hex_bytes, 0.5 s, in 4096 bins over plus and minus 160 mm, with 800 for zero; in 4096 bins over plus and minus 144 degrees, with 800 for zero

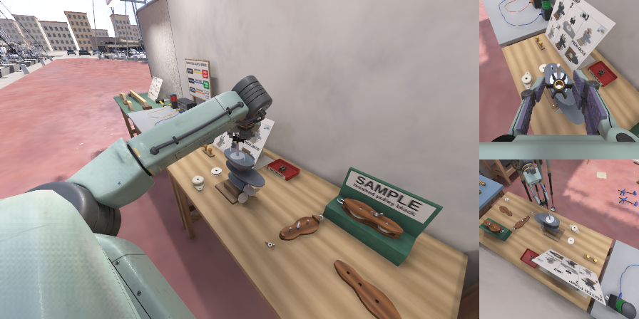R 1 253 569, -10 66 75, 99 0 13, 49. Base. Head 41 32. Camera 1369, 0 53 85, 100 0 0

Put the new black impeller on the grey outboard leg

8868098688007FF803A7C800800800800800
